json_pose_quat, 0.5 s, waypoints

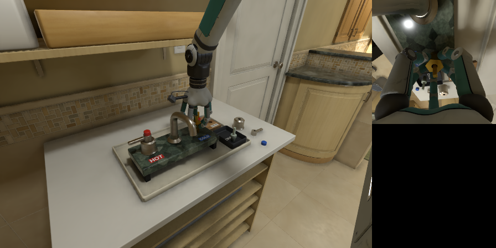R 611 -121 110, -1 0 -100, 25 -97 0, 29, tips 0 -24 145, 25 -9 146, 13 19 145, -13 16 146, -19 -7 146. Base. Camera 205 346 469, 61 -61 -51, -71 -71 0
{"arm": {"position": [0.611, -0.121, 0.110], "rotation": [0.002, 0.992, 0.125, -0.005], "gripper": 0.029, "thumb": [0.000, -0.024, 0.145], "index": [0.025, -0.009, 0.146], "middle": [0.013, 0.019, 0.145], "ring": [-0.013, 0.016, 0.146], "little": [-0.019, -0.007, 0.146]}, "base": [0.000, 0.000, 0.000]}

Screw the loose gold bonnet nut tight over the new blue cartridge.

{"arm": {"position": [0.613, -0.120, 0.108], "rotation": [-0.001, 0.918, -0.397, -0.003], "gripper": 0.014, "thumb": [0.000, -0.013, 0.140], "index": [0.008, -0.003, 0.137], "middle": [0.006, 0.003, 0.137], "ring": [-0.002, 0.004, 0.138], "little": [-0.005, -0.003, 0.139]}}
